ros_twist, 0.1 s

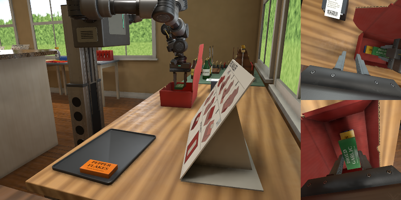R 481 25 897, 0 0 -100, -100 3 0, 44. L 448 199 1009, 34 -1 -94, -2 -100 0, 30. Base. Camera 686 -1198 1146, -29 92 -26, 96 29 -3

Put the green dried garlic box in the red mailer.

right_twist: {linear: {x: 0.000, y: 0.001, z: -0.114}, angular: {x: 0.00, y: 0.00, z: 0.00}}
right_gripper: {position: 0.034}
left_twist: {linear: {x: 0.000, y: 0.000, z: 0.000}, angular: {x: 0.00, y: 0.00, z: 0.00}}
left_gripper: {position: 0.030}
cmd_vel: {linear: {x: 0.000, y: 0.000}, angular: {z: 0.00}}
